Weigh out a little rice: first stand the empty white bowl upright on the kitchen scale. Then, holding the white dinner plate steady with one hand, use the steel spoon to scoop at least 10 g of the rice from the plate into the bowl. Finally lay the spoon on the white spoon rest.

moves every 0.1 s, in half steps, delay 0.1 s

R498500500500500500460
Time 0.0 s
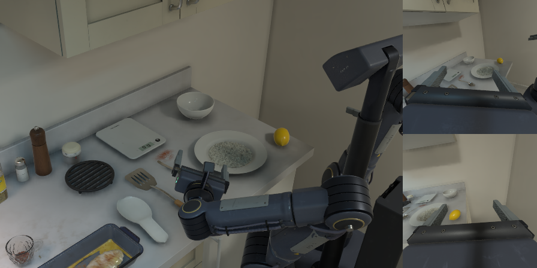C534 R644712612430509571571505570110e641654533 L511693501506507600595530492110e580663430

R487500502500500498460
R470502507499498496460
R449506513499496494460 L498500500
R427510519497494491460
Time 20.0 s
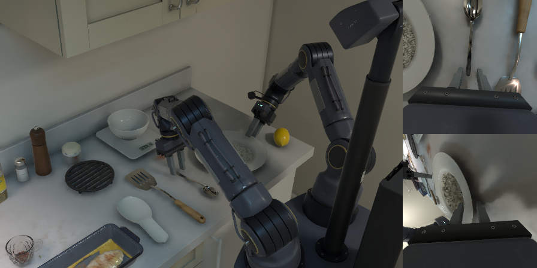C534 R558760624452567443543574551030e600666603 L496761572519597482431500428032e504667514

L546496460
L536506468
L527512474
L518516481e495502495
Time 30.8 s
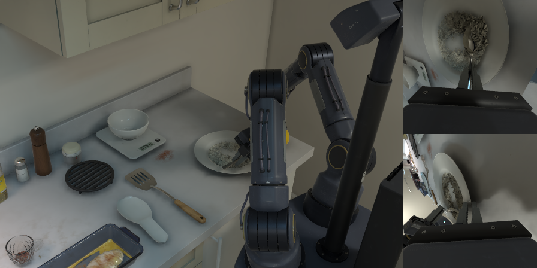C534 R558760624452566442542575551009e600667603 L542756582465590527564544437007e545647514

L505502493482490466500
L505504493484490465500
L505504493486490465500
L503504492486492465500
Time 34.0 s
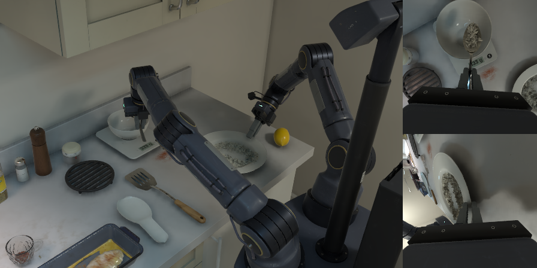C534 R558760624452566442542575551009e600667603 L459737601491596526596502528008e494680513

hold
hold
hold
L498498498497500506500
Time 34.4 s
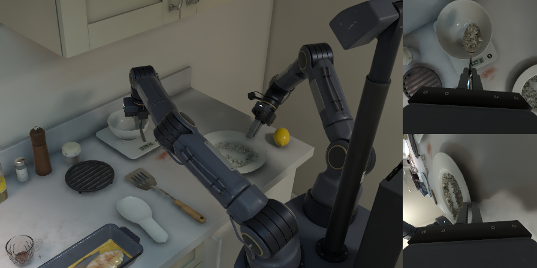C534 R558760624452566442542575551009e600667603 L459737601491596526596502528008e493680513

L494498499494500511500
L492498499491500519500
L490498498486500524500
L488496500483500527500
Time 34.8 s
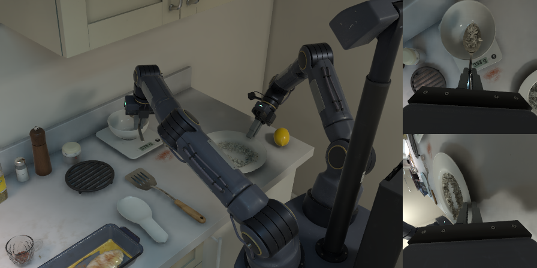C534 R558760624452566442542575551009e600667603 L457736602478596519595516527008e497680517

L486496499482498531500
L484496497482500533500
L486498498480500531500
L486498498480500533500
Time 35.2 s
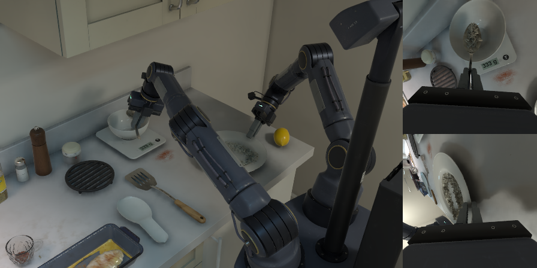C534 R558760624452566442542575551009e600667603 L454736602457590506588541523008e505682524

L488500498480502533500
L489500496480504533500
L491500496480504531500
L491500496480504531500
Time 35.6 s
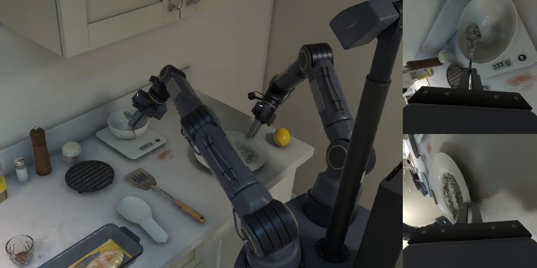C534 R558760624452566442542575551009e600667603 L452736602437577495576564514008e511686530

L492500497480506531500
L492500497480508531500
L494500497480508531500e530518524
L496500497482508531500
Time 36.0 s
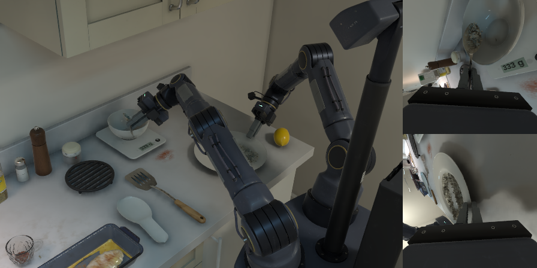C534 R558760624452566442542575551009e600667603 L450737602420559488559581500008e517689534

L498498498482508531500
L498498498485508528500
L500498498488506524500
L501498496491506519500
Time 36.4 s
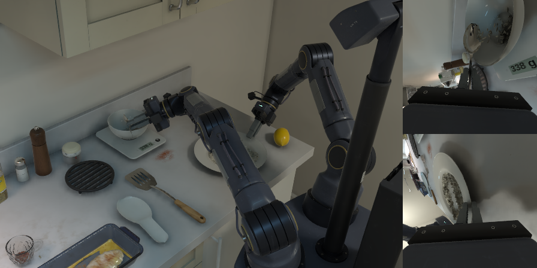C534 R558760624452566442542575551009e600667603 L449737603409539487541590487007e521691537

L501498496494504513500
hold
L500498498500500502500
hold
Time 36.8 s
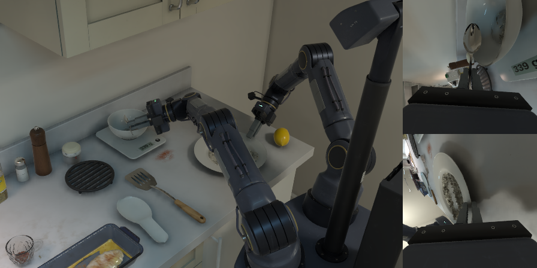C534 R558760624452566442542575551009e600667603 L449737603406533488535592484007e523692537

hold
hold
hold
L509486494500504498500
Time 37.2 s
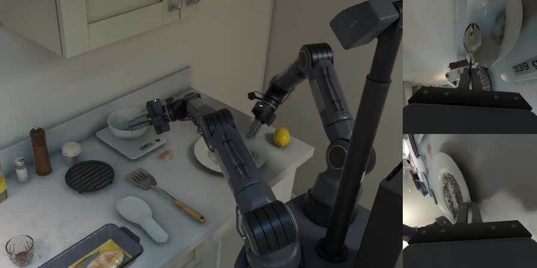C534 R558760624452566442542575551009e600667603 L450737603406533488535592483007e523692537

L522470490501510496500
L545460486501518492500
L564464481502524488500
L584478473501530486500
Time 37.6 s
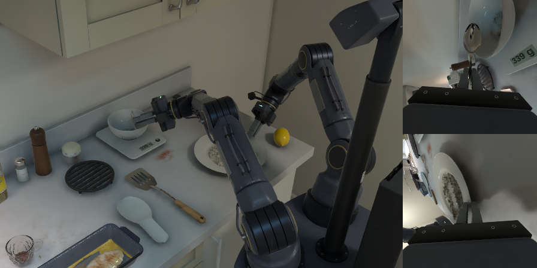C534 R558760624452566442542575551009e600667603 L458730600407538500537591479007e524673530

L597496469501532484500
L597510471499532484500
L592518472497532483500
L588526475495534485500
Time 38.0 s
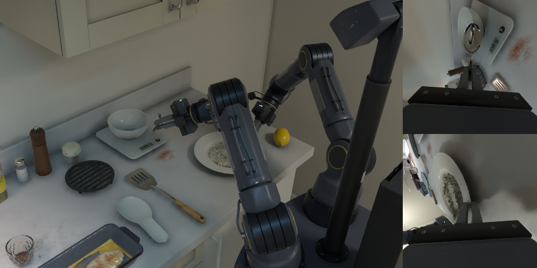C534 R558760624452566442542575551009e600667603 L479731594415548522540586469007e526656518

L582532476495534485500
L579532478495534483500
L579532478495534483500
L577536477495532485500
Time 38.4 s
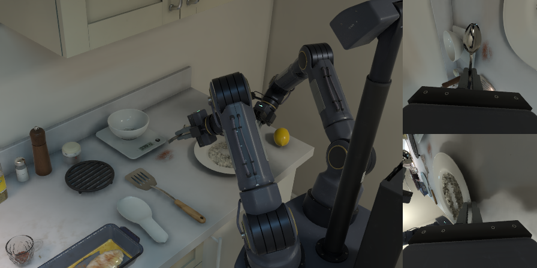C534 R558760624452566442542575551009e600667603 L496738589429558540540580455007e526649511

L575544477494532487500
L554556481498522489500
L533564486499510494500
L529556485498506498500
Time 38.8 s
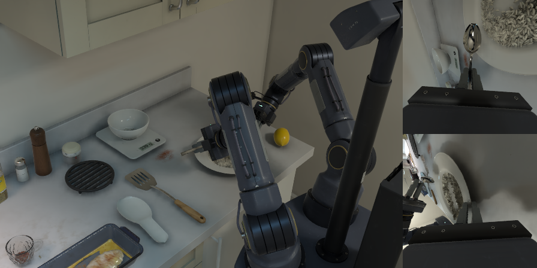C534 R558760624452566442542575551009e600667603 L508750586441564549538575446007e526650512

L540538483500506500500
L557518480500508500500
L567504480500510500500
L568500484498510500500
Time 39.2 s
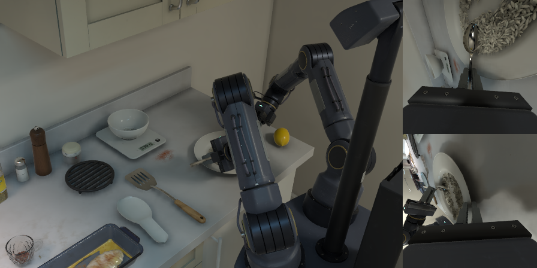C534 R558760624452566442542575551009e600667603 L520755582445565553535575444007e530651515

L569500492498512498500
L566500504497514495500
L559500511493512493500
L543500508486508485500
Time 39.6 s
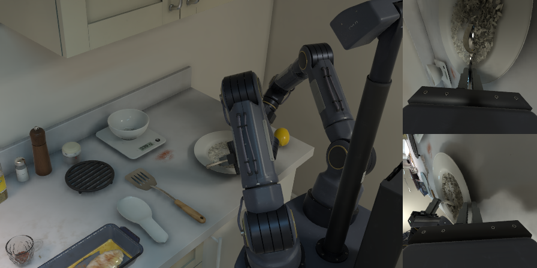C534 R558760624452566442542575551009e600667603 L534756582451568555531572439007e535651516

L524500500481504480500
L511500496478500476500
L507500493476498473500
L505500493476494473500
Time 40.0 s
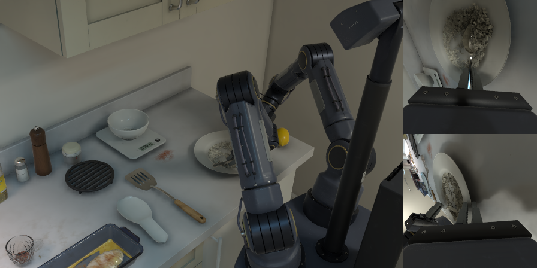C534 R558760624452566442542575551009e600667603 L537756582464583543542555428007e529650513

L503500494474492473500
L503502494474492473500
L503502492475492471500
L504504491477492469500
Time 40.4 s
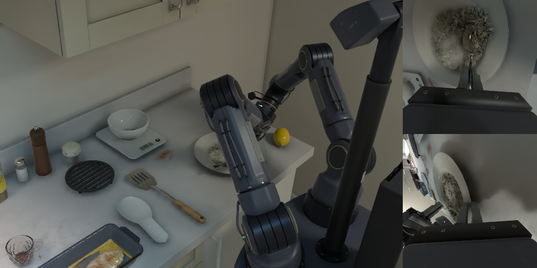C534 R558760624452566442542575551009e600667603 L538756581480595524555531423008e519654512

L504506491479492468500
L503504492479492470500
L503502492479492470500
L501500494479494470500
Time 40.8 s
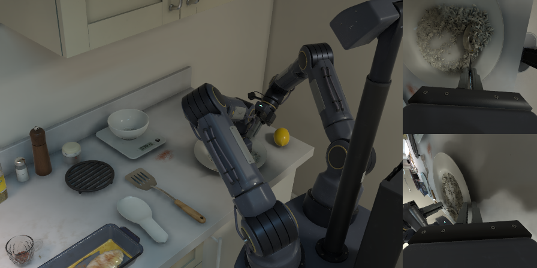C534 R558760624452566442542575551009e600667603 L539758580502600507564504423008e508662513

L498498498481494470500
L494496499484494467500
L492496501486492465500
L491494503486492465500e453566502
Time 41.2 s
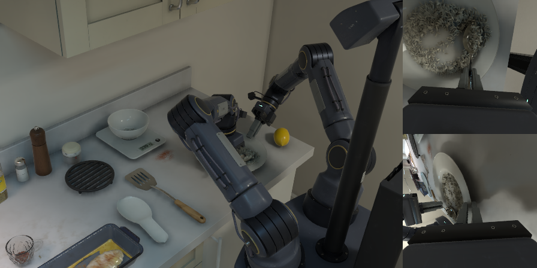C534 R558760624452566442542575551009e600667603 L538757580526597495566479428007e500672514

L491490504488492465500e451576501
L479486504493488470500e453566489
L464482506498484479500e465540481
L446474506503476494500
